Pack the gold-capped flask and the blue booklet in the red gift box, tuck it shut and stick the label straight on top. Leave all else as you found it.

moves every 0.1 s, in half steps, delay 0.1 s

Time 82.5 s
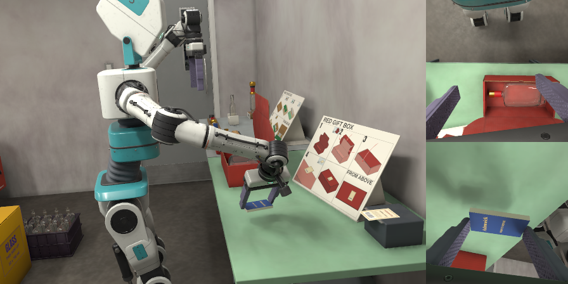C514 R526624537484579559403500474089e466547493 L482537628500600500475500597128e458483698

R501462604498512502500 L553488590500466500500
R501462604501514504500 L554496586500466500500e486508543
R498464602501514504500 L556504583502466500500e486510537
R498462602500512502500 L559520579502464498500e494516532
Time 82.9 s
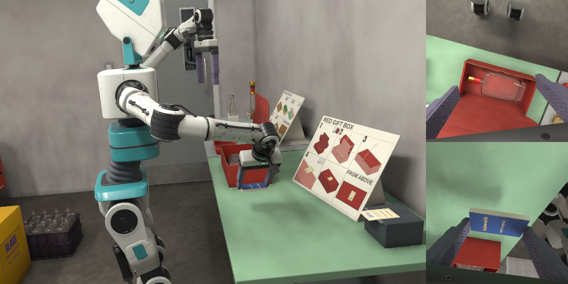C514 R526616560488580559401497484089e466545493 L494535647500600499451501587128e455486710

R499462604500512502500 L560536574502464498500e501522528
R501462604500514502500e534496520 L559548568502464500500e505524526
R499462604498514502500 L558556563502466500500
R498464602498514502500 L559562558502466498500
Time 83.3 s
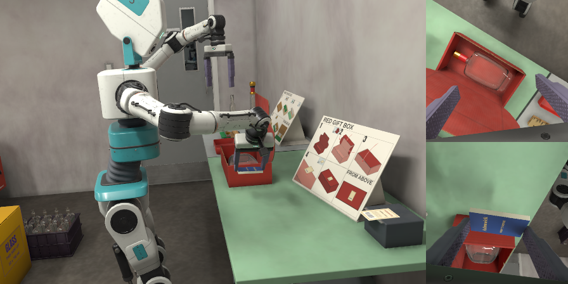C514 R526608582493580560400496494089e471545496 L506542664500600500429500571128e455490716

R499468604500514502500 L557564555500466500500
R501470606500516500500 L552562550500468500500
R501474606500516500500e554498551 L544554543500472498500
R503478605502516498500e555494559 L527532526500484498500
